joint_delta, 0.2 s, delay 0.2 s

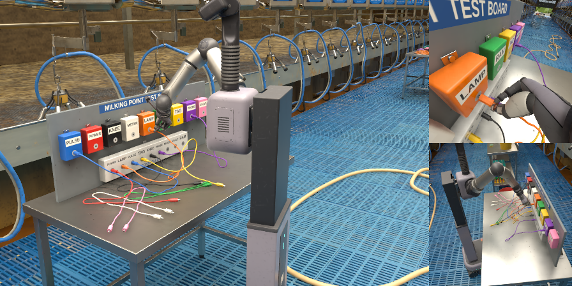R joints 143 28 10 118 76 56 15, 499 -288 1004, 61 1 -79, -26 -94 -21, 0, tips 11 34 105, 14 47 106, 5 37 54, -8 36 48. Torso joints 821. Base. Camera -414 1398 1530, 33 -89 -30, -94 -35 0

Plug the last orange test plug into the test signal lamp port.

R479492514456519496472500t504521491i504479490m500500500r499500499 B500500500
